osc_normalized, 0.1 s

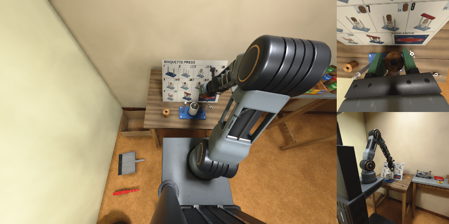R 471 -64 1005, 49 6 -87, 14 -99 1, 46. Base. Head 0 62. Camera 5 166 1593, 47 0 -88, 0 -100 0

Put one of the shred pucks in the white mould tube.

[-0.097, 0.099, 0.001, 0.000, -0.001, 0.024, 0.20, 0.000, 0.000, 0.000, 0.000, 0.000]
